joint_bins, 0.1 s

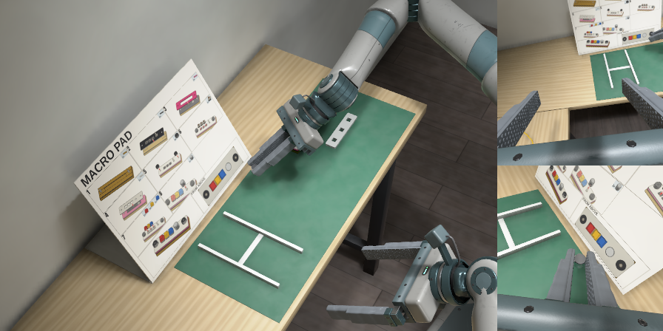R joints 97 69 -105 124 -134 47 58, 663 -322 78, 74 21 -64, 28 -96 1, 18. L joints 89 51 -45 139 -102 88 48, 534 153 320, 69 -43 -58, -57 -82 -7, 128. Torso joints 566. Base. Camera 721 806 1423, -2 -64 -76, -100 8 -4

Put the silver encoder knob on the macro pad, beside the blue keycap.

132 140 124 124 157 117 87 0 128 128 128 128 128 128 128 255 128 128 128 128
